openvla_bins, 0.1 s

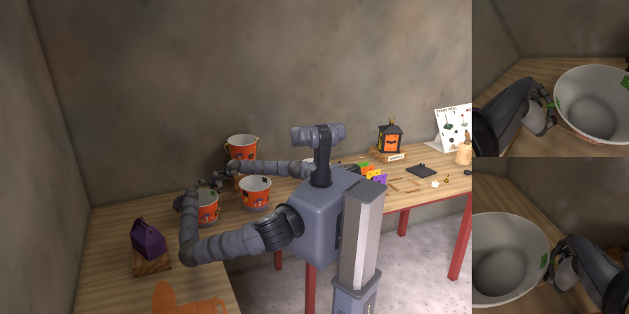R -113 189 1806, -13 91 39, -66 -37 65, 1, tips 17 35 106, 19 56 108, 6 45 63, -10 43 55, -22 42 51. L -238 260 1678, 19 65 73, 84 28 -47, 1, tips 16 -34 107, 19 -55 109, 7 -45 63, -10 -43 56, -22 -42 51. Base. Camera 1063, -7 -90 -43

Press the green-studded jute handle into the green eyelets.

127 129 127 128 129 128 0 128 128 128 128 128 128 128 128 128 128 128 128 128 128 128 129 128 129 127 125 126 0 128 128 128 128 128 128 128 128 128 128 128 128 128 128 128 128 128 128
